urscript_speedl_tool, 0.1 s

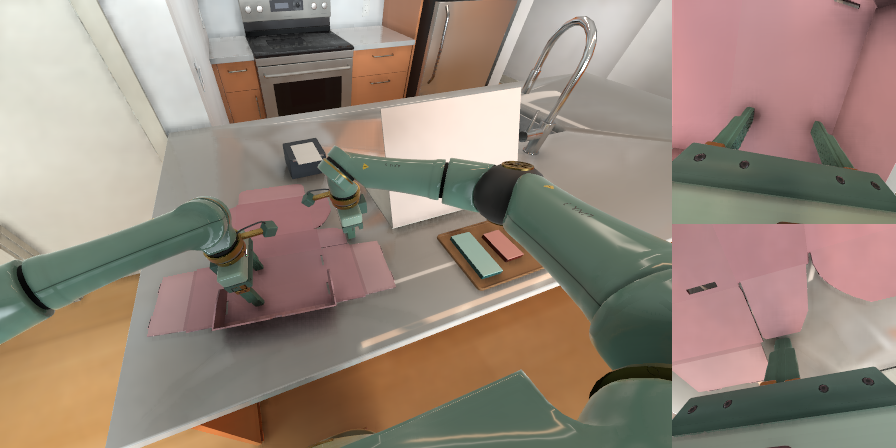R 38 508 445, 14 99 4, -20 -1 98, 0. L -175 505 296, 20 98 4, 21 0 -98, 80. Base. Camera 522, 0 73 68, 100 0 0

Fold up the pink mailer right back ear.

speedl(in_tool([0.004, 0.005, -0.017, 0.00, 0.00, 0.00]), a=5) # right
rq_move(255) # right
speedl(in_tool([0.000, 0.000, 0.000, 0.00, 0.00, 0.00]), a=5) # left
rq_move(69) # left
set_base([0.000, 0.000, 0.00])
